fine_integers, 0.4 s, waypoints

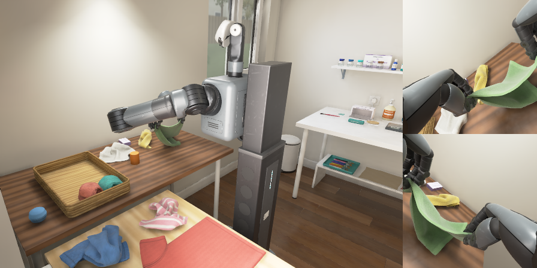R 516 -125 895, 10 2 -99, 99 1 10, 0, tips 15 35 125, 24 50 125, 6 52 125, -13 47 121. L 524 60 900, 9 -1 -100, -100 4 -9, 0, tips 19 -43 121, 25 -59 125, 6 -55 123, -13 -52 121. Base. Camera -560 910 1378, 61 -70 -36, -75 -66 2
51568,-12463,89476,21666,21866,1301,0,1494,3520,12464,2376,5046,12494,560,5163,12523,-1257,4716,12110,52388,5955,90015,-21346,22218,-1094,0,1860,-4271,12149,2453,-5854,12469,560,-5545,12337,-1301,-5210,12126,0,0,0

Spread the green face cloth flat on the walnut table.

51213,-12283,89736,21938,21761,955,0,1948,5969,11576,2289,3700,11941,560,4437,12165,-1302,4709,12112,52400,6185,90201,-21328,22245,-1091,0,1861,-5460,11655,2352,-4743,12065,560,-5269,12228,-1317,-5285,12127,0,1,-1
